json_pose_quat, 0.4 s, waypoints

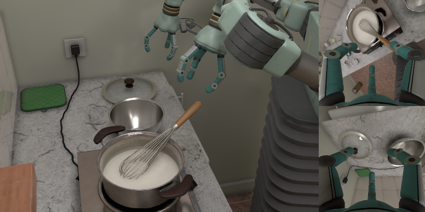R 568 -291 250, 21 0 -98, 33 94 7, 85, tips 0 -55 147, 42 24 147, -42 24 147. L 447 124 369, 37 31 -87, 18 -95 -26, 83, tips 0 55 147, 40 -23 147, -40 -23 147. Camera 459 1095 937, 7 -83 -56, -100 -8 0
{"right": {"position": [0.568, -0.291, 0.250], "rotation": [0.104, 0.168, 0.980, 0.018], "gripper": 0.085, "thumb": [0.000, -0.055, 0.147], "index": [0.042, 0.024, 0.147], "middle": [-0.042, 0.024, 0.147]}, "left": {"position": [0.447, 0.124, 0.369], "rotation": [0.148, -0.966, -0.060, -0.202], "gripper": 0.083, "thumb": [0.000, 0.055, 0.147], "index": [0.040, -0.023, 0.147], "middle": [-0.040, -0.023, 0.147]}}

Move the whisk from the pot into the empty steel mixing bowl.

{"right": {"position": [0.641, -0.350, 0.184], "rotation": [0.175, 0.276, 0.945, 0.027], "gripper": 0.056, "thumb": [0.000, -0.040, 0.146], "index": [0.024, 0.014, 0.144], "middle": [-0.024, 0.014, 0.144]}, "left": {"position": [0.461, 0.109, 0.308], "rotation": [0.229, -0.916, -0.092, -0.315], "gripper": 0.057, "thumb": [0.000, 0.039, 0.147], "index": [0.029, -0.017, 0.147], "middle": [-0.029, -0.017, 0.147]}}
